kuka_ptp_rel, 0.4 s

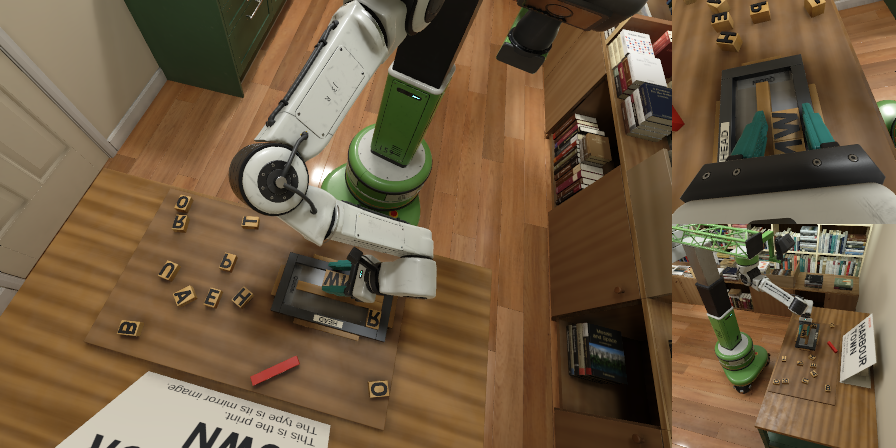R joints 9 77 -133 114 67 -103 13, 680 90 53, 18 -70 -69, -97 -25 0, 50. Torso joints 573. Base. Camera 862 155 794, -38 -16 -91, -49 87 6

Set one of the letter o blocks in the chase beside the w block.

PTP_REL {A1 8.22, A2 5.00, A3 -3.02, A4 8.98, A5 -2.60, A6 -0.40, A7 -0.05}
